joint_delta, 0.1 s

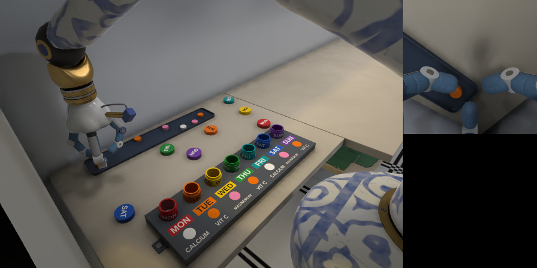R joints -23 56 -1 64 1 60 -76, 613 221 49, 0 -1 -100, -12 99 -1, 29, tips 0 -23 133, 19 11 132, -19 11 133. Torso joints 512. Base. Camera 132 347 395, 62 -55 -56, -69 -72 -5

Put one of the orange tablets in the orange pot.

R515575515368485550440501t500500500i500500500m500500500 B500500500
